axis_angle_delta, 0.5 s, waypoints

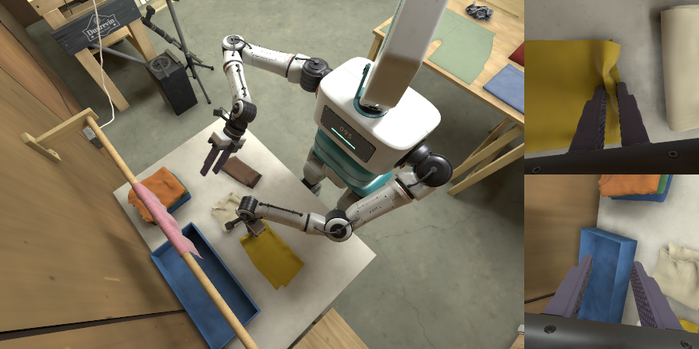R 522 -250 290, 71 2 -70, -70 -3 -71, 50. L 517 -40 18, 8 7 -99, 4 -100 -7, 15. Base. Camera 611 214 1152, -24 -35 -91, -78 62 -4

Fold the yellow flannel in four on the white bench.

right position: 0.0 0.0 0.0; rotation: -0.37 -0.91 0.20 0.1
left position: 0.1 -1.1 0.0; rotation: -0.69 -0.51 0.52 0.1; gripper: 4.5
base: 0.0 0.0 0.0
